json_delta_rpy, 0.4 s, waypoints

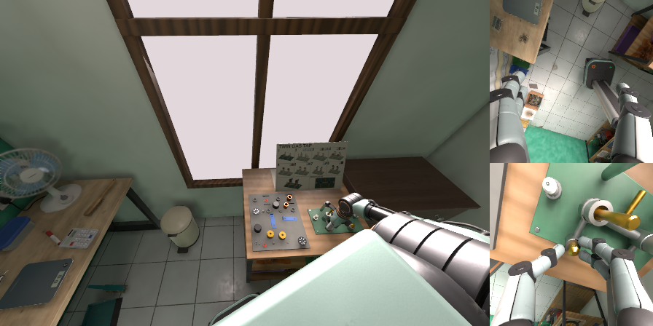R 242 -575 53, 1 -6 -100, 11 -99 6, 19, tips 0 -19 146, 12 18 147, -12 18 146. L 388 452 521, 1 -1 -100, 0 -100 1, 126, tips 0 75 145, 12 -74 147, -12 -74 147. Base. Head -26 46. Camera 124 -35 862, 63 -30 -72, -43 -90 0

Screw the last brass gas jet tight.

{"right": {"position": {"x": -2.9, "y": -1.6, "z": 0.3}, "rotation": {"roll": 0.0, "pitch": 0.1, "yaw": 50.7}, "thumb": {"thumb_x": 0.0, "thumb_y": 0.0, "thumb_z": 0.1}, "index": {"index_x": 0.0, "index_y": 0.7, "index_z": 0.0}, "middle": {"middle_x": 0.0, "middle_y": 0.8, "middle_z": -0.1}}, "left": {"position": {"x": 0.2, "y": -0.1, "z": 0.2}, "rotation": {"roll": 0.0, "pitch": -0.1, "yaw": 0.0}}, "base": {"forward": -0.1, "left": -0.2, "turn_left": 0.0}}
